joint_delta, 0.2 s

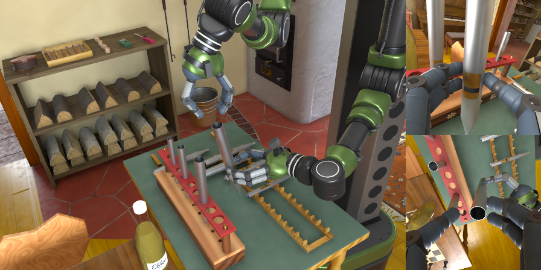R joints -45 41 81 -26 -95 -140, 551 191 357, -7 1 -100, -100 6 7, 34, tips 0 -26 146, 12 25 147, -12 25 146. L joints 31 -9 87 86 -97 -4, 510 213 183, 88 -45 -14, -44 -89 9, 21, tips 0 19 145, 12 -19 147, -12 -19 146. Torso joints 629. Base. Camera 781 863 767, -24 -79 -56, -93 35 -8

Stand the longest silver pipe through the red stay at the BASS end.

R475512516485468500500t500500500i500500500m500500500 L482503494531530412485t500484493i500515495m500514495 B500500500
